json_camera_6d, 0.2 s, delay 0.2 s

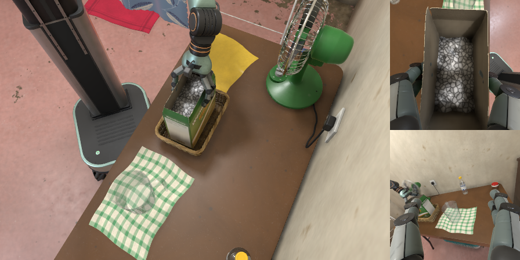R -484 164 747, 99 16 3, -16 98 -8, 126, tips 0 -75 146, 12 74 147, -12 74 147. L -14 -111 1009, -17 74 65, -89 -40 22, 91, tips 0 56 146, 12 -52 147, -12 -52 147. Camera 1087, -5 -40 -91
{"right": {"position": [-0.484, 0.164, 0.747], "rotation": [0.038, -0.079, -0.996, -0.160, 0.984, -0.084], "gripper": 0.126, "thumb": [0.000, -0.075, 0.146], "index": [0.012, 0.074, 0.147], "middle": [-0.012, 0.074, 0.147]}, "left": {"position": [-0.014, -0.111, 1.009], "rotation": [-0.421, 0.541, -0.728, -0.890, -0.400, 0.218], "gripper": 0.091, "thumb": [0.000, 0.056, 0.146], "index": [0.012, -0.052, 0.147], "middle": [-0.012, -0.052, 0.147]}}

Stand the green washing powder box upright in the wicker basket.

{"right": {"position": [-0.485, 0.164, 0.747], "rotation": [0.037, -0.080, -0.996, -0.159, 0.984, -0.085], "gripper": 0.126, "thumb": [0.000, -0.075, 0.146], "index": [0.012, 0.074, 0.147], "middle": [-0.012, 0.074, 0.147]}, "left": {"position": [-0.013, -0.114, 1.006], "rotation": [-0.421, 0.541, -0.728, -0.890, -0.400, 0.218], "gripper": 0.076, "thumb": [0.000, 0.029, 0.145], "index": [0.012, -0.031, 0.146], "middle": [-0.012, -0.030, 0.146]}}
